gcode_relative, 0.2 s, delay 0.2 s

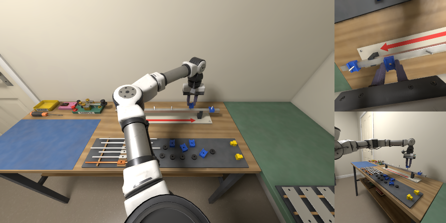R 819 -141 926, 0 -1 -100, 1 100 -1, 26. Base. Head 0 42. Camera 254 0 1368, 74 0 -67, 0 -100 0

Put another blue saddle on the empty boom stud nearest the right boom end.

G91 G1 X-0.2 Y-0.1 Z-10.4 A0.0 B0.0 C0.0 S17.0
